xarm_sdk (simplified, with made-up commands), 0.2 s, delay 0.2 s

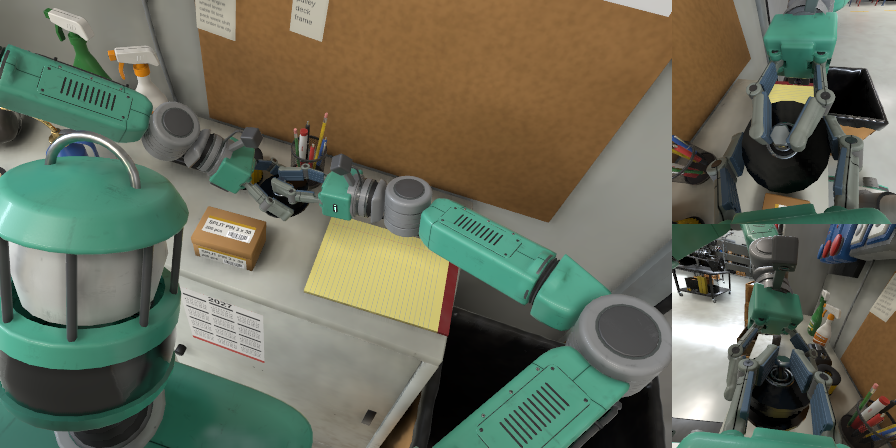R 481 -18 1249, 5 98 -17, 100 -5 -1, 16. L 482 -30 1217, 19 -83 -52, -95 -29 12, 86. Base. Camera -45 -204 1863, 60 9 -79, 29 -95 11
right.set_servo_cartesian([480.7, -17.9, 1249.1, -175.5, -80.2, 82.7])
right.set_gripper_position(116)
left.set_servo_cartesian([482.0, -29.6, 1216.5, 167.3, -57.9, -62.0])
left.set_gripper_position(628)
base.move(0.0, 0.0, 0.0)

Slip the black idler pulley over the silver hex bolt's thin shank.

right.set_servo_cartesian([480.5, -17.9, 1248.8, -175.6, -80.2, 82.8])
right.set_gripper_position(208)
left.set_servo_cartesian([481.8, -29.4, 1217.1, 167.3, -57.9, -62.0])
left.set_gripper_position(527)
base.move(0.0, 0.1, 0.0)
